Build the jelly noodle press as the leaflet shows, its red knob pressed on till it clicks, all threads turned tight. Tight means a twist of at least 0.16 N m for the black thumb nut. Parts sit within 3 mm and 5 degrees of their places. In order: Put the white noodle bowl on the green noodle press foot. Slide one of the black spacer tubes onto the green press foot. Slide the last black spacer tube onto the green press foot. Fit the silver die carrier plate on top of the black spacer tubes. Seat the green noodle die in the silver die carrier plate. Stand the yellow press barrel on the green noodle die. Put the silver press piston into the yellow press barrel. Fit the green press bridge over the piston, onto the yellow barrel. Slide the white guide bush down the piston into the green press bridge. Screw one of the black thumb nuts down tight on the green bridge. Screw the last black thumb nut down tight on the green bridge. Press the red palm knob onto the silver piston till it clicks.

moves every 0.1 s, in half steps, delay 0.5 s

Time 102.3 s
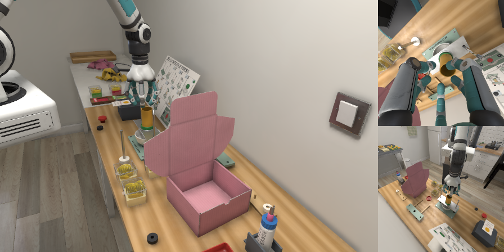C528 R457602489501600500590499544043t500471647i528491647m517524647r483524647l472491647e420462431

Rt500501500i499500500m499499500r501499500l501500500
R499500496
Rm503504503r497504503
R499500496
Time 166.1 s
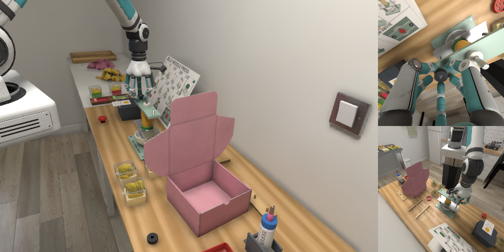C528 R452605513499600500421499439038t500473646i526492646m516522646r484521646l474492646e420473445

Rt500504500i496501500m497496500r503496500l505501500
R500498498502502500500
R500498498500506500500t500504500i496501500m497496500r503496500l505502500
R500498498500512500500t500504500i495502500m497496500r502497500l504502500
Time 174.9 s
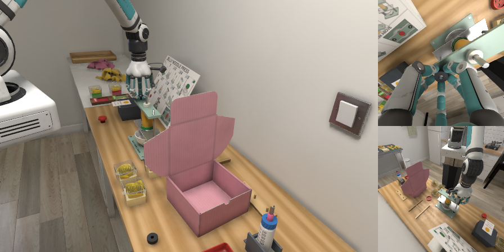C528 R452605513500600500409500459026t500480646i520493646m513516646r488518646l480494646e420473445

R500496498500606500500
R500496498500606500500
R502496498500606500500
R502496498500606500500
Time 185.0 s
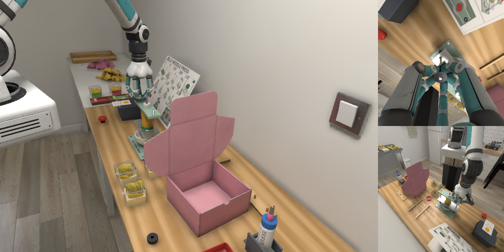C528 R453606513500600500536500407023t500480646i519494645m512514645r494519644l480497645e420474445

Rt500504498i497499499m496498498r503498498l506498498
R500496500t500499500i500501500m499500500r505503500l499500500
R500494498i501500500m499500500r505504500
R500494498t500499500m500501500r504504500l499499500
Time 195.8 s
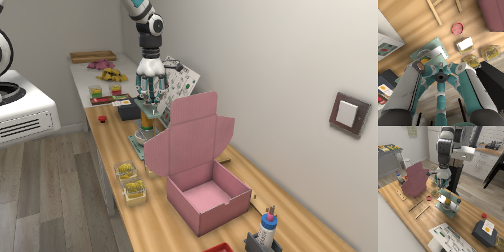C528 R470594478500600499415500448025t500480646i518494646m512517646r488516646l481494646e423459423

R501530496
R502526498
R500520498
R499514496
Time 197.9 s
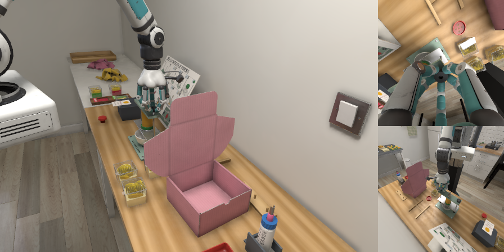C528 R470603477499600500413500451025t500480646i518494646m512517646r488517646l481494646e427463427

R500500498500606500500
R500500498500606500500
R500500498500606500500
R500500498500606500500
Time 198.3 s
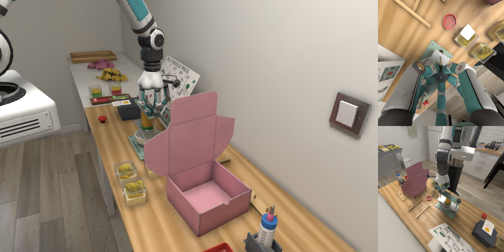C528 R470605477500600500400500495025t500480646i518494646m513517646r489517646l481495646e428464428

R502500498500606500500
R502500498500606502500
R502500498500606502500m492492494l510503494
R502500498500606500500
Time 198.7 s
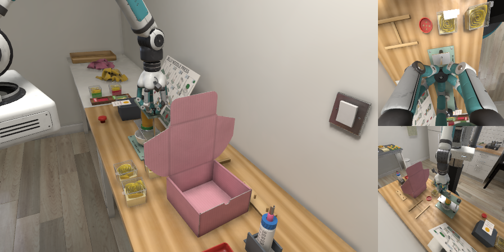C528 R470605477500600500426500567025t500480646i518494646m513517646r489517646l481494646e428464428

R502500498500606500500
R502498498500606500500
R502498498500606500500
R502500498500606500500
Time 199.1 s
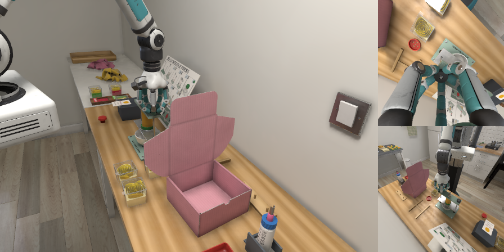C528 R470605477499600500506500600025t500480646i518494646m513517646r489517646l481494646e428464428

R502498498500606500500
R502498498500606500500
R502498498500606500500
R502498498500606500500
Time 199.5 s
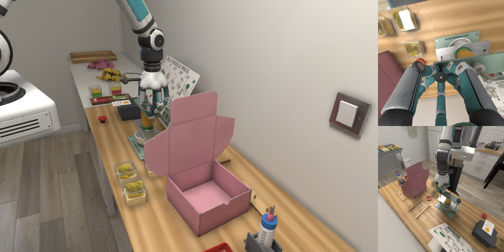C528 R470605477499600500568501573024t500480646i518494646m512517646r489516646l481494645e428464428

R502500498500606500500
R501498496500606498500
R501498496500606500500
R499500496500606500500t501508496i491504496m494491495r505492496l510505495
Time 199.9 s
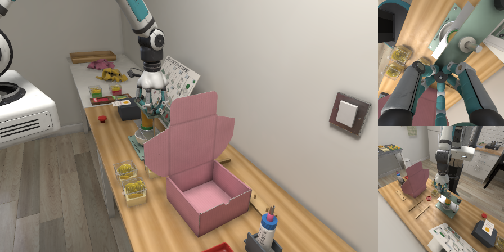C528 R470605477499600500600501503024t500480646i518494646m512517645r488516646l481493645e428464428

R499498496500606500500
R500498498500606500500
R500500498498606500500
R499500496498598500500
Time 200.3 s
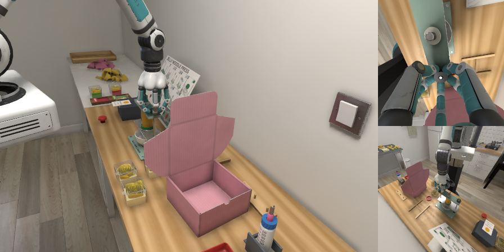C528 R470605477500600500565500424025t500480646i518494645m512517645r488516646l481493645e428464428

R499498496500562500500
R499498496502524500500
hold
hold
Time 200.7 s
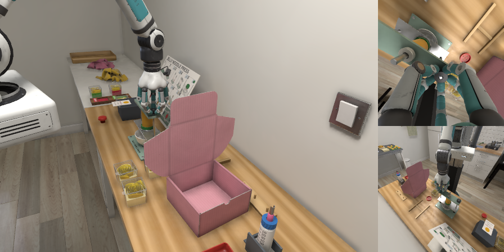C528 R470605477500600501502501400025t500480646i518494646m512517646r488517646l481494645e428464428

R500500498500496500500t500504498i495502498m496495498r503495498l505502498
R500498498500490500500t500501500i499500500m500499500r500500501l501500500
R500498498500478500500t500499500i501500500m501500500r500501500l499500500
R499500496500462500500t500499500m501500500r500501500
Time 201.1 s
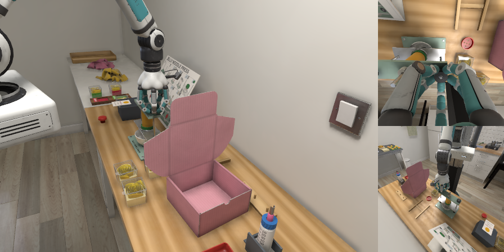C528 R470605477500600500456500410025t500480646i518494646m512517646r488517646l481494645e428464428

R499500496500434500500t500499499i501499499m501500499r500501499l499500499
R500498498500408500500t500499499m501501499r499501499l499500499
R500498498500396500500t500496500i504498500m502504500r498503500l496500500
R500498498500394500500i504498500m502503500r498503500
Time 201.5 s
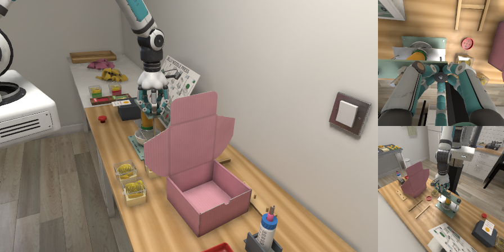C528 R470605477500600500458500409026t500480646i519495646m512518646r488517647l480493646e428464428

R499498496502394500500r498503500l497499500
R499498496502394500500t500498500i503499500m501501500l498499500
R499498496500394500500t500498501m501501501l499499501
R500498498500392500500m501501501
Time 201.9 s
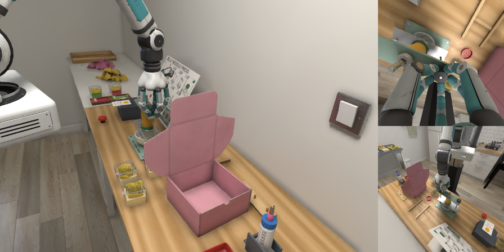C528 R470605477500600500504500400028t500478645i521494646m513518646r487519646l479493646e428464428

R502498498500392500500i501499501
R502498498500394500500l499500500
R500498498500394500500
R499498496502394500500
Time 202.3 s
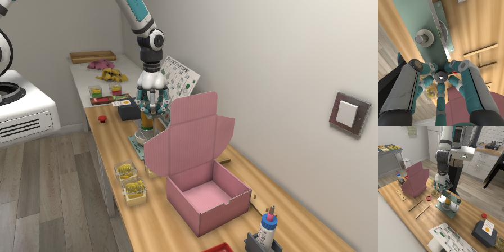C528 R470605477500600500574500433036t500475646i525493646m515521646r485521646l475492646e427464428

R499498496502394500500
R499498496500394500500
R500498498500394500500
R500500498500394500500
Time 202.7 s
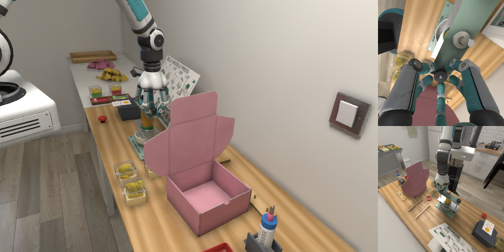C528 R470605477500600500600500506038t500473647i526492647m516522647r484522646l474492647e428464428

R500500498500394500500
R500498498500394500500
R499498496502394500500
R499498496502394500500
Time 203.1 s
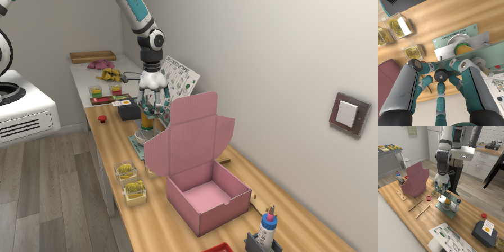C528 R470605477500600500566500575038t500473647i526491647m516522647r484522646l474492647e428464428

R501498496500394500500
R502498498500394498500
R500498498502394500500
R500498498502394500500
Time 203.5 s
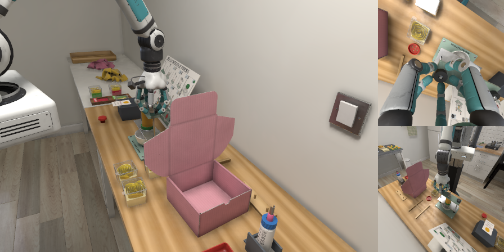C528 R470605477499600500492500600038t500473647i526491647m516522647r484522646l474492647e428464428

R499498496500394500500
R499498496500394500500
R500498498502394500500
R500498498502400500500
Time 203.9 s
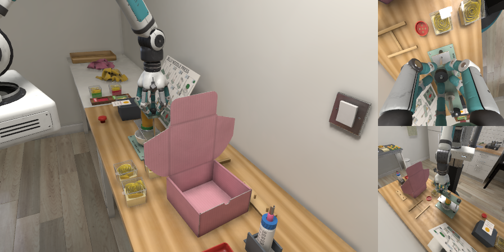C528 R470605477500600500424500564038t500473647i526491647m516522647r484522646l474492647e428464428

R499498496500438500500
R499498496500478500500
hold
hold
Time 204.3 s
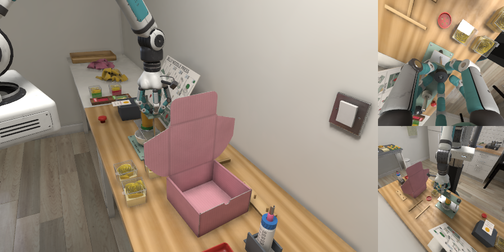C528 R470605477499600500400499491038t500473647i526491647m516522647r484522646l474492647e428464428

R502498498t500502500i498501500m499499500r500499501l502500500
R502498498500502500500t500506500i495502500m497496500r502497501l505501500
R502498498500506500500i495502500
R500498498500512500500t500506500i494502500m497496500r503495500l505502500
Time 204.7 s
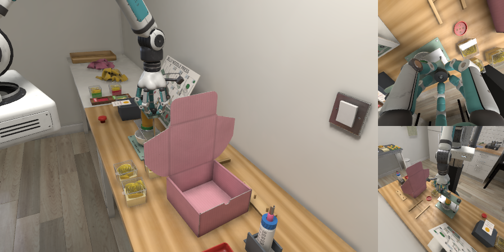C528 R470605477499600500416499446038t500473647i526491647m516522647r484522646l474492647e428464428

R500498498500524500500t500501500i498501500m499498500r502497500
R499498496500538500500t500504498i494502497m497496498r504495497l505502498
R499498496500566500500t500506497i491503495m494493495r505493495l508502496
R500498498500592500500t500505497i493502496m495494496r504494496l506502497
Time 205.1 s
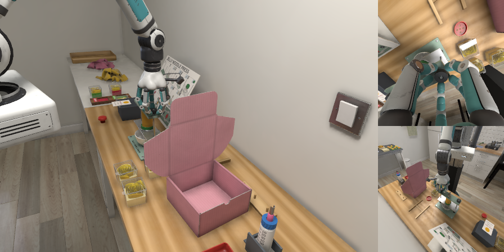C528 R470605477499600500415499447034t500476647i524492647m515520647r485521647l476492647e428464428

R500498498500604500500t500506497m494494496l506502497
R500496498500606500500t500506497i492502496m494493496r504494496l507502496
R500496498500606500500t500507497i491503496m493492496r505493496l508503496
R500496498500606500500t500508496i490503495m492491494r505492495l509503495
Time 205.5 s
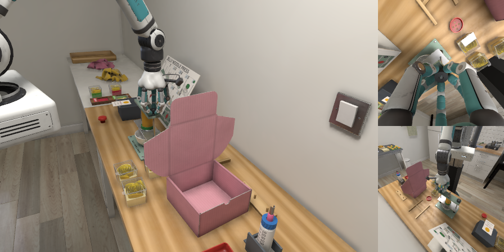C528 R470605477499600500403499476026t500480646i519494646m514517646r488517646l480494646e428464428

R500496498500606500500
R500496498500606500500
R502496498500606500500
R502496500500606500500
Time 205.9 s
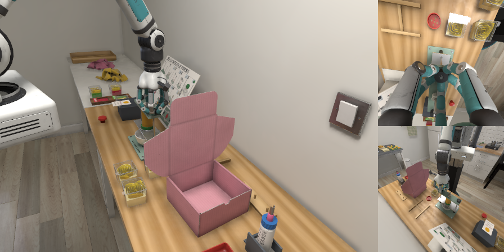C528 R470605477499600500410499543025t500480646i519494646m513517646r488517646l481494645e428464428

R502496500500606500500
R502496498500606500500
R502496498500606500500
R502496498500606500500
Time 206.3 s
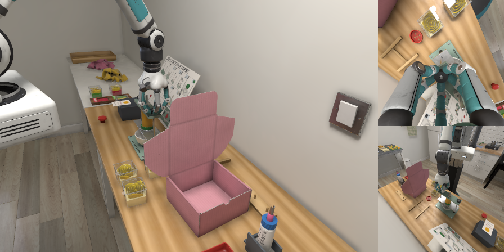C528 R470605477500600500467500594025t500480646i519494646m513516646r488516645l481494645e428464428

R502496498500608500500
R502496498502608500500
R502496498502606500500
R502496498500606500500
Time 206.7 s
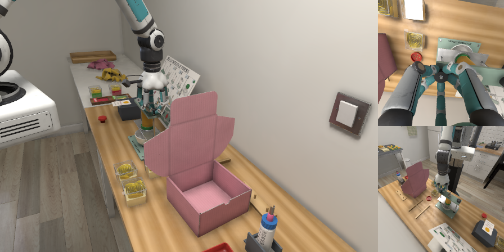C528 R470605477500600500544500590025t500480646i519494646m513516646r488516645l481493645e428464428

R502496498500606500500
R502496498500606500500
R502496498500606500500
R502496498500606500500
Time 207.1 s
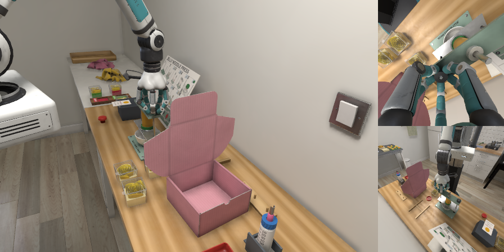C528 R470605477500600500595500532024t500480646i519494646m513516646r488516645l481493645e428464428

R502496498500606500500
R502496498500606500500m494492495r505493496l509505495
R502496498500606500500
R502496498500606500500
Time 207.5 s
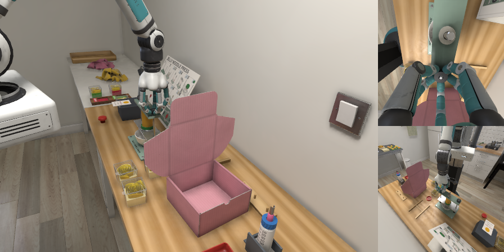C528 R470605477500600500589500455024t500480646i518494646m513516646r488516645l481493645e428464428

R502496498500606500500
R499496496500600500500
R499496496500562500500
R500496498500522500500
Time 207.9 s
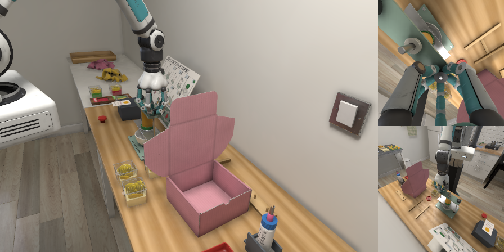C528 R470605477500600500531500405025t500480646i518494646m513516646r488516645l481494645e428464428

hold
hold
hold
hold
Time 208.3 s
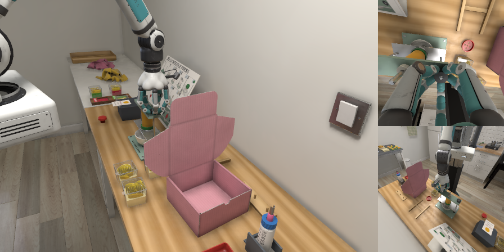C528 R470605477500600500457500410025t500481646i518494646m513516646r488517646l481494645e428464428

hold
hold
R500494498
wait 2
R499494496500498500500t500504498i495501498m496495498r502496498l505502498
R499494496500492500500t500499500i499500500m500499500r500499500l500500501
R499494496500478500500i501500500m500501500r500501500l499500500
R499494496500462500500t500499500m501501500r500501500
R499496496502434500500i501499500l499501499
R500498498502408500500t500499499i501499499r499501499l499500499
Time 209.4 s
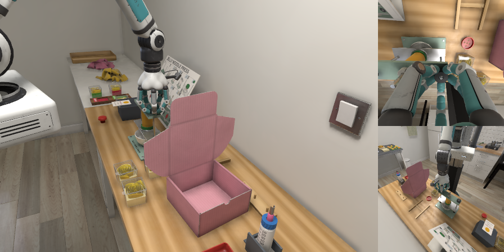C528 R470605477500600500456500410025t500481646i518494646m513517646r488517646l481494645e428464428

R499500496500396500500t500496499i504498499m503503499r497504499l496499499
R500500498500394500500t500496500m502502499r497504499
R500498498500394500500i503499500r498503500l498499500
R499498496500394500500t500497501i502499501m501502501r500501501l499499501
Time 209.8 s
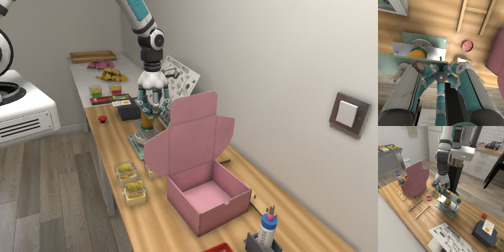C528 R470605477500600500471500404028t500479646i520494646m514518646r487518646l479493646e428464428

R499498496502394500500i502499501r500500501l499499501
R501498496502394500500m500502501r500500501
R502498498500394500500l499500500
R500498498500392500500t500499500l499500500
